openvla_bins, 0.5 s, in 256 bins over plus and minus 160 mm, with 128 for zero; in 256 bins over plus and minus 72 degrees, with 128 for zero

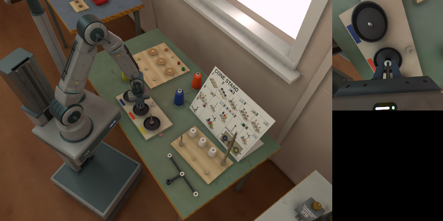R -147 -29 1451, 0 57 82, 97 -22 15, 21. Base. Camera 1236, 0 -58 -82

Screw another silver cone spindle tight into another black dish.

128 128 128 127 67 42 48 128 128 128
